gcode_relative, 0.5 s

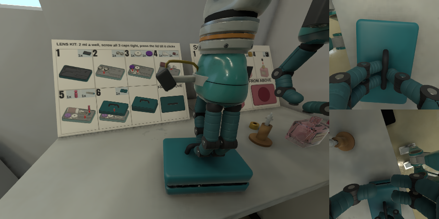R 287 -261 148, -3 1 -100, -95 29 4, 17, tips 0 -17 130, 12 16 131, -12 16 131. L 326 -129 74, 0 1 -100, 98 -20 -1, 3, tips 0 11 145, 12 -9 147, -12 -10 146. Base. Head -14 26. Camera 194 -23 218, 87 -22 -44, -25 -97 0

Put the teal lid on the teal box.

T1 G91 G1 X0.0 Y0.0 Z0.0 A0.0 B0.0 C0.0 S17.1
T2 G91 G1 X0.3 Y0.7 Z-6.3 A0.0 B0.0 C0.0 S0.0
